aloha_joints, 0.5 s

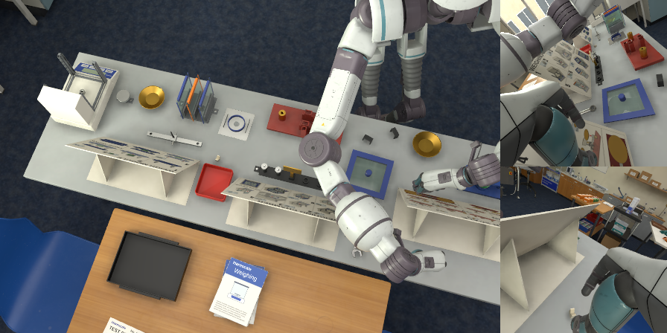R joints 93 33 -55 66 100 -83 -51, 842 -170 163, -16 7 -98, 20 98 4, 23, tips 21 28 153, 23 88 155, 9 54 93. L joints 94 29 -68 107 89 -70 -24, 610 -98 191, -1 -1 -100, 10 100 -1, 27, tips 21 -25 153, 22 -91 155, 9 -54 92. Torso joints 442. Base. Camera 1074 -686 1933, -35 0 -94, 15 99 -6
[1.647, 0.506, -1.195, 1.864, 1.551, -1.229, -0.421, 0.23, 0.021, -0.025, 0.153, 0.022, -0.091, 0.155, 0.009, -0.054, 0.092, 1.625, 0.583, -0.964, 1.144, 1.743, -1.447, -0.884, 0.19, 0.021, 0.028, 0.153, 0.023, 0.088, 0.155, 0.009, 0.054, 0.093, 0.442, 0.000, 0.000, 0.000]

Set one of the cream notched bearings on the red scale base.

[1.647, 0.506, -1.195, 1.864, 1.551, -1.229, -0.421, 0.23, 0.021, -0.025, 0.153, 0.022, -0.090, 0.155, 0.009, -0.054, 0.092, 1.645, 0.402, -1.024, 0.877, 1.742, -1.576, -1.492, 0.19, 0.022, 0.028, 0.153, 0.023, 0.088, 0.155, 0.008, 0.054, 0.093, 0.441, 0.000, 0.000, 0.000]
